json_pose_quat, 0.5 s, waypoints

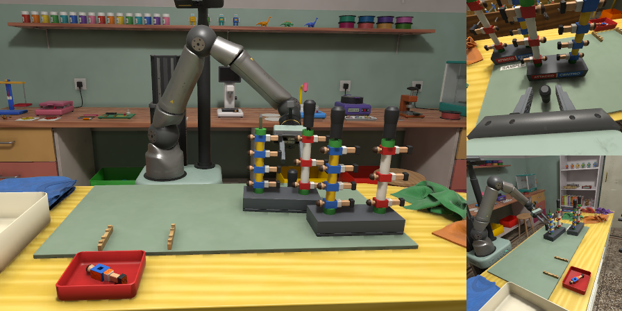R 355 424 103, 81 -9 -57, -11 -99 0, 46. Base. Camera 1364 186 393, -96 6 -27, 6 100 1
{"arm": {"position": [0.355, 0.424, 0.103], "rotation": [0.026, 0.885, -0.049, 0.462], "gripper": 0.046}, "base": [0.000, 0.000, 0.000]}

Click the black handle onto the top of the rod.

{"arm": {"position": [0.383, 0.420, 0.029], "rotation": [0.026, 0.886, -0.049, 0.461]}}
